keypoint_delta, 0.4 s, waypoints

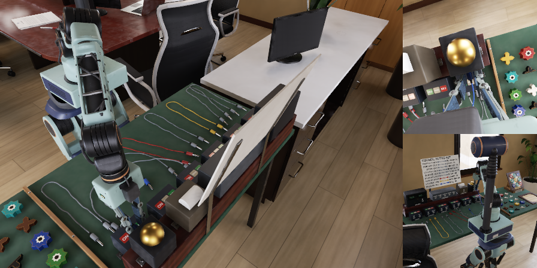R -151 684 398, 13 99 -11, -62 0 -79, 23. Base. Camera 833, 2 67 74, 100 -3 0

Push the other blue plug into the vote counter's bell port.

R497483504501499500501499500 B500500500
